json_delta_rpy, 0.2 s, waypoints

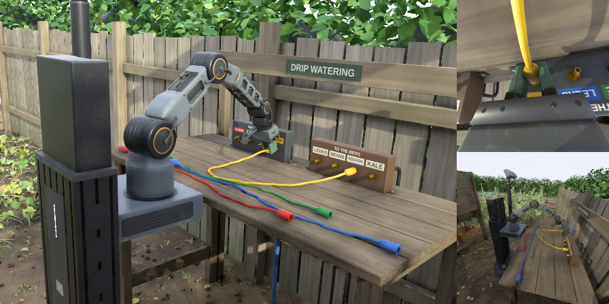R 678 100 57, 41 0 -91, -1 100 0, 24. Base. Camera -594 -1067 484, 65 72 -25, 75 -66 4

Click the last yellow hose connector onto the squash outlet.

{"arm": {"position": {"x": 2.2, "y": 0.0, "z": -0.4}, "rotation": {"roll": 0.0, "pitch": -0.3, "yaw": 0.0}, "grip": 0.01}}
